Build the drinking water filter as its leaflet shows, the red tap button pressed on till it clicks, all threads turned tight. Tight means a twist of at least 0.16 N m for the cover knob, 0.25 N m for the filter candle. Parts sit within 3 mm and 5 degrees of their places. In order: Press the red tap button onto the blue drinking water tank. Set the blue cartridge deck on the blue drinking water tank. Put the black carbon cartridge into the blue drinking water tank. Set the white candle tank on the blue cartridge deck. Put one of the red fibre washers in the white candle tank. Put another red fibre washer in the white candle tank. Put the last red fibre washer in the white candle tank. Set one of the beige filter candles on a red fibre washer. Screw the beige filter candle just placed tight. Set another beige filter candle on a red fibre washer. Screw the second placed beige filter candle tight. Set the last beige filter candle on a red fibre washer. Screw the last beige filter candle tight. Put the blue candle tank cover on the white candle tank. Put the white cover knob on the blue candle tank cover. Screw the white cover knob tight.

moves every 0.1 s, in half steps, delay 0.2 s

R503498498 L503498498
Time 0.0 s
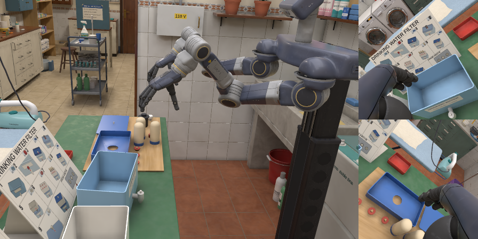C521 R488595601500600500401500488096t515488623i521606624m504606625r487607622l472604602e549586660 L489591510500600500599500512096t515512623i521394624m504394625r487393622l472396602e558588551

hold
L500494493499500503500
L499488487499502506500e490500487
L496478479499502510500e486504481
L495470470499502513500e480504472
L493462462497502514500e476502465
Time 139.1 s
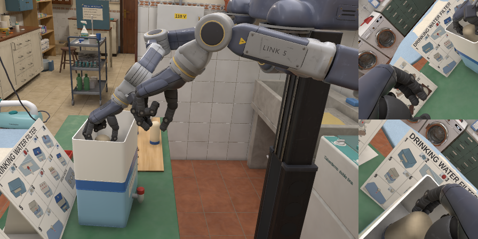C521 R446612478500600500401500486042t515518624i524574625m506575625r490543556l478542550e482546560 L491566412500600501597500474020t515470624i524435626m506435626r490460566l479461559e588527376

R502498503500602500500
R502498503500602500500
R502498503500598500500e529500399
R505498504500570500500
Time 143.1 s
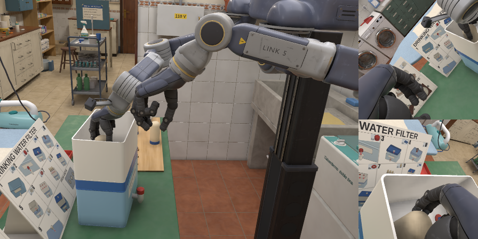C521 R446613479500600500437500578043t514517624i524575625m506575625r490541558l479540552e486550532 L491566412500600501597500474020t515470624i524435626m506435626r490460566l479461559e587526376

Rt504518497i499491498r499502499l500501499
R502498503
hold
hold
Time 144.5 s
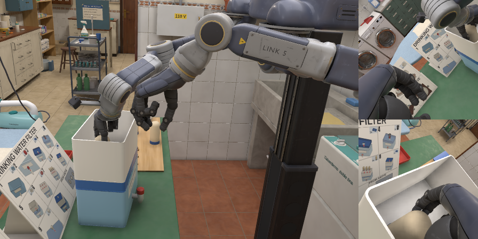C521 R446613479499600500460500592043t516517624i524575625m506575625r490543556l478542551e489550524 L491566412500600501597500474020t515470624i524435626m506435626r490460566l479461559e588526376

R502498503500474500500t500497500i500504500m500504500
R502498503500438500500t500496500i500504500m500505500r500499502l500499501e479498558
R502498503500410500500t500498500i500503500r500498504l500498504
R503498505500398500500r500499503l501497504e477490595
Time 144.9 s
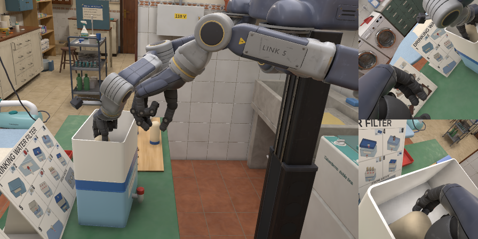C521 R446612479499600500455500590048t516514625i524577625m506577625r490543556l478542551e488550527 L491566412500600501597500474020t515470624i524435626m506435626r490460566l479461559e588526376

R505500504500396500500t499501500r500499506l501499505
R504500502500396500500e491482602
R503498501500396500500r500500504l500500503
R503498501499396498500r500500502e504480589
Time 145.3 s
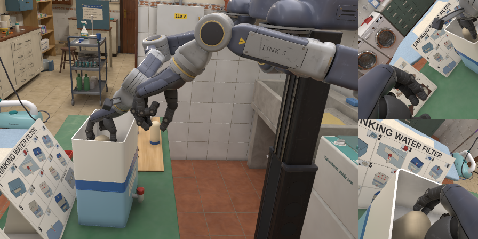C521 R446612479499600500405499532054t516512625i524581625m506581625r490541560l478539555e483548548 L491566412500600501597500474020t515470624i524435626m506435626r490460566l479461559e588526376

R503498501499402498500r500500502l500500502
R501496502498414501500e505470553
R501498502497426499500l501500501e501462532
R499496503497442499500t500507500i500493500m500493500r500499501
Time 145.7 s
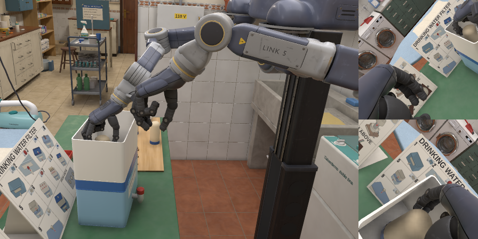C521 R446613479500600501407500464054t515512625i524581625m506581625r490541564l478539558e483544567 L491566412500600501597500474020t515470624i524435626m506435626r490460566l479461559e588527376

R497496502498468501500t500512500i500491500m500488500
Rt500511500i500501500m500499500
Rt500502499i499500500m500501499r500500499
R504498502499514498500t500509498i499497499m500498498r500500497l500500498
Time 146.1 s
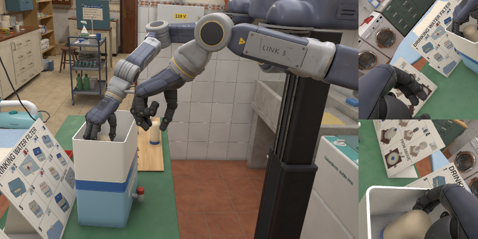C521 R446613479499600500437500422045t515517625i524577625m506576626r490540566l479539560e483539572 L490566412500600501597500474020t515470624i524435626m506435626r490460566l479461559e588526376

R503498501499544498500t501514497i499491499m500492498e499520487
R501498502500568500500r500500497l501500497
R501498502500584500500t502516497i499489499m500490498r500500497e494526452
R501498502500598500500r500500497l501501498
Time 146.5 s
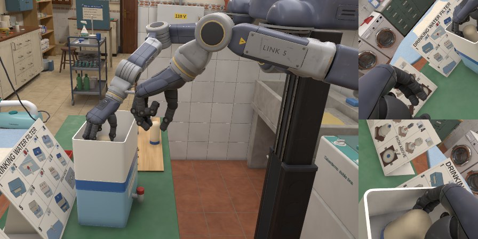C521 R446613479500600500427500432044t514519624i524578625m506577625r490540564l479539558e483540571 L491566412500600501597500474020t515470624i524435626m506435626r490460566l479461559e588527376

R501498502501606502500r500500497l500500498e493520410
R501498502501608502500t502517497r500500497l500500498
R501498502501608502500e505516391
R501498502500608500500m500493499r500501498l500501498
